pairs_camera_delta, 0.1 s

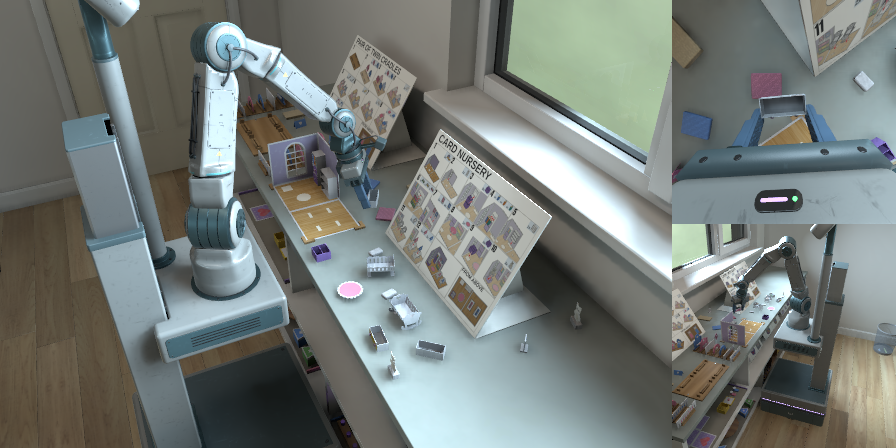R 81 -70 1693, 35 79 50, -17 58 -80, 55. Base. Camera 1710, -5 -82 -57

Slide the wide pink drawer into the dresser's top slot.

position x=-41 y=-5 z=+6 rotation rx=-0.5 ry=-7.4 rz=-5.1 grip=-4 | base forward=+0 left=+0 turn_left=+0.0
